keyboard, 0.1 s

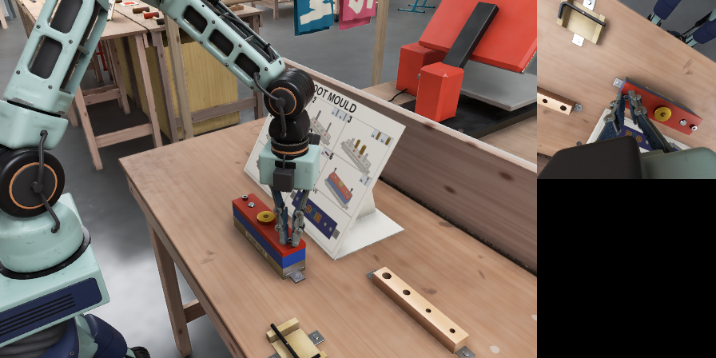R 21 529 647, -1 100 -1, -96 -1 29, 10. Base. Camera 1506, -2 53 85, 100 4 0

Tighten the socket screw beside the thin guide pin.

> e11 x10
